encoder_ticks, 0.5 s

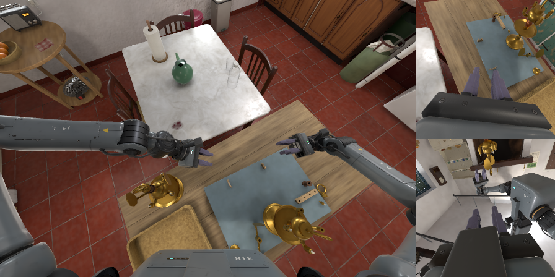R joints 47 69 -81 82 -26 93 -149, 388 -303 312, -18 96 22, -98 -19 1, 29. L joints 105 40 -126 129 -18 3 -103, 341 -1 303, -6 -70 -71, -100 9 -1, 29. Torso joints 596. Base. Head 0 69. Camera 216 0 853, 36 0 -93, 0 -100 0
2584,2836,1127,2983,1750,3112,358,29,3243,2505,610,3518,1840,2079,873,29,596,0,0,2048,2047,2830

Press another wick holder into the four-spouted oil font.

2515,2988,1059,3003,1815,3026,323,35,3243,2505,610,3518,1840,2079,873,29,596,0,0,2048,2049,2829
